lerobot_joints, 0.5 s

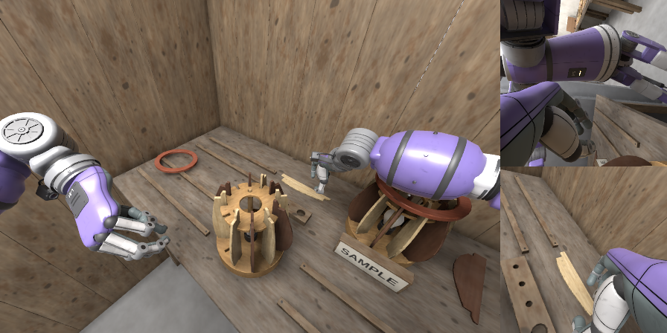R joints 96 53 -90 96 55 -57 64, 568 -230 122, -7 12 -99, 99 -14 -9, 31, tips 15 15 109, 16 79 110, 6 43 74, -10 40 66. L joints 75 67 -53 116 140 -85 -129, 320 140 269, 11 -70 -71, 94 30 -15, 16, tips 15 -32 124, 24 -63 126, 6 -62 125, -10 -40 66. Torso joints 478. Base. Camera 147 -4 558, 77 -4 -64, -5 -100 0
{"right_j1.pos": 96.5, "right_j2.pos": 53.3, "right_j3.pos": -90.3, "right_j4.pos": 95.8, "right_j5.pos": 55.3, "right_j6.pos": -57.3, "right_j7.pos": 63.5, "right_grip.pos": 32, "right_thumb_x.pos": 15.3, "right_thumb_y.pos": 14.9, "right_thumb_z.pos": 109.4, "right_index_x.pos": 15.7, "right_index_y.pos": 78.9, "right_index_z.pos": 109.9, "right_middle_x.pos": 6.1, "right_middle_y.pos": 43.2, "right_middle_z.pos": 73.6, "right_ring_x.pos": -9.8, "right_ring_y.pos": 40.3, "right_ring_z.pos": 65.8, "left_j1.pos": 75.1, "left_j2.pos": 67.5, "left_j3.pos": -52.9, "left_j4.pos": 115.7, "left_j5.pos": 140.4, "left_j6.pos": -85.3, "left_j7.pos": -128.7, "left_grip.pos": 16, "left_thumb_x.pos": 15.2, "left_thumb_y.pos": -31.7, "left_thumb_z.pos": 124.3, "left_index_x.pos": 24.0, "left_index_y.pos": -62.6, "left_index_z.pos": 125.9, "left_middle_x.pos": 6.4, "left_middle_y.pos": -62.3, "left_middle_z.pos": 125.2, "left_ring_x.pos": -10.0, "left_ring_y.pos": -40.1, "left_ring_z.pos": 65.6, "t1.pos": 478.0, "forward.pos": 0.0, "left.pos": 0.0, "turn_left.pos": 0.0}

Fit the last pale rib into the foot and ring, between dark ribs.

{"right_j1.pos": 93.2, "right_j2.pos": 29.0, "right_j3.pos": -92.0, "right_j4.pos": 63.2, "right_j5.pos": 43.3, "right_j6.pos": -68.9, "right_j7.pos": 88.8, "right_grip.pos": 35, "right_thumb_x.pos": 15.3, "right_thumb_y.pos": 14.3, "right_thumb_z.pos": 109.4, "right_index_x.pos": 15.4, "right_index_y.pos": 80.3, "right_index_z.pos": 110.4, "right_middle_x.pos": 6.2, "right_middle_y.pos": 43.2, "right_middle_z.pos": 74.1, "right_ring_x.pos": -9.9, "right_ring_y.pos": 40.3, "right_ring_z.pos": 66.1, "left_j1.pos": 75.0, "left_j2.pos": 67.5, "left_j3.pos": -52.8, "left_j4.pos": 115.8, "left_j5.pos": 140.5, "left_j6.pos": -85.3, "left_j7.pos": -128.7, "left_grip.pos": 17, "left_thumb_x.pos": 15.4, "left_thumb_y.pos": -31.8, "left_thumb_z.pos": 124.3, "left_index_x.pos": 24.0, "left_index_y.pos": -62.7, "left_index_z.pos": 125.9, "left_middle_x.pos": 6.3, "left_middle_y.pos": -61.7, "left_middle_z.pos": 125.2, "left_ring_x.pos": -10.0, "left_ring_y.pos": -40.3, "left_ring_z.pos": 65.5, "t1.pos": 478.0, "forward.pos": 0.1, "left.pos": 0.1, "turn_left.pos": 0.0}
